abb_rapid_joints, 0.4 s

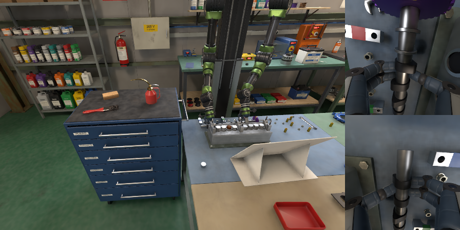R joints 13 -12 69 42 -25 125, 369 -247 7, 0 5 -100, -99 -16 -1, 19, tips 0 -18 127, 12 21 130, -12 15 127. L joints -45 -2 62 -48 -41 -105, 370 18 20, 1 5 -100, 100 0 1, 19, tips 0 17 128, 12 -18 130, -12 -19 131. Torso joints 841. Base. Camera 1364 -581 802, -83 4 -56, 6 100 -2
T_ROB_R: MoveAbsJ [12.7,-12.4,69.3,42.1,-24.9,125.4], vmax, fine, tool0;
T_ROB_R: g_MoveTo 19.2;
T_ROB_R: Set_thumb [0.0,-18.1,127.4];
T_ROB_R: Set_index [11.5,21.3,129.8];
T_ROB_R: Set_middle [-11.5,15.2,127.4];
T_ROB_L: MoveAbsJ [-44.7,-1.7,61.8,-47.6,-41.0,-104.6], vmax, fine, tool0;
T_ROB_L: g_MoveTo 18.7;
T_ROB_L: Set_thumb [0.0,17.5,127.7];
T_ROB_L: Set_index [11.5,-18.2,130.1];
T_ROB_L: Set_middle [-11.5,-18.5,130.5];
Set_torso [840.6];
Set_base [0.0,0.0,0.0];

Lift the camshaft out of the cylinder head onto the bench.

T_ROB_R: MoveAbsJ [12.7,-11.8,68.0,43.2,-24.8,123.8], vmax, fine, tool0;
T_ROB_R: g_MoveTo 4.4;
T_ROB_R: Set_thumb [0.0,0.5,115.6];
T_ROB_R: Set_index [11.5,1.4,116.8];
T_ROB_R: Set_middle [-11.5,4.2,121.7];
T_ROB_L: MoveAbsJ [-44.6,-1.6,61.3,-47.7,-40.6,-104.4], vmax, fine, tool0;
T_ROB_L: g_MoveTo 3.4;
T_ROB_L: Set_thumb [0.0,-1.3,116.1];
T_ROB_L: Set_index [11.5,0.4,118.2];
T_ROB_L: Set_middle [-11.5,1.2,117.7];
Set_base [0.1,0.0,0.0];
